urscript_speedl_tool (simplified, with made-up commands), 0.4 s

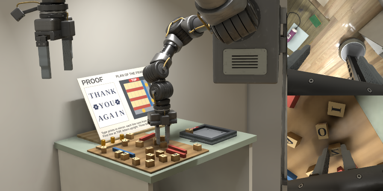R 53 584 1865, -1 100 0, 96 1 28, 27. L -210 164 1119, 0 100 0, 26 0 97, 110. Camera 621, -1 21 98, 100 4 0

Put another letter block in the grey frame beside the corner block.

right: speedl(in_tool([0.014, 0.022, -0.106, 0.00, 0.00, 0.13]), a=5)
right: rq_move(255)
left: speedl(in_tool([0.000, 0.000, 0.000, 0.00, 0.00, 0.00]), a=5)
left: rq_move(0)
